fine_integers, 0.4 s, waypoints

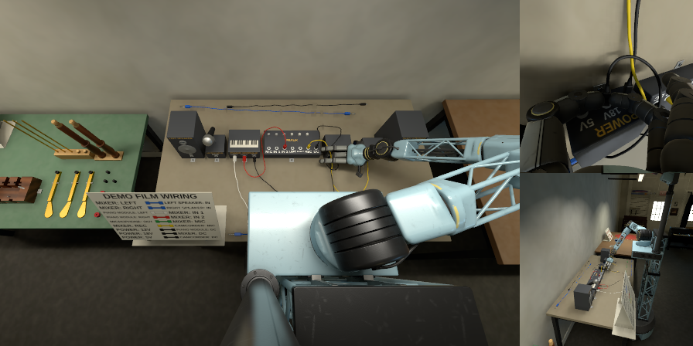R 495 -193 27, 25 45 -85, 0 88 47, 5, tips 0 -15 156, 30 94 176, 0 14 160, -30 96 176. Base. Head 0 69. Camera -6 203 1114, 36 0 -93, 0 -100 0
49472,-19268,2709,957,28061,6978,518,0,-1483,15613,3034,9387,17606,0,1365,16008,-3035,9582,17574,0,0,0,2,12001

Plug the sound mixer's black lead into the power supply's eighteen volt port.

49688,-19289,2695,930,28044,6997,0,0,175,14604,3034,9397,17598,0,-1558,13976,-3034,9534,17596,-7,0,-1,4,11980
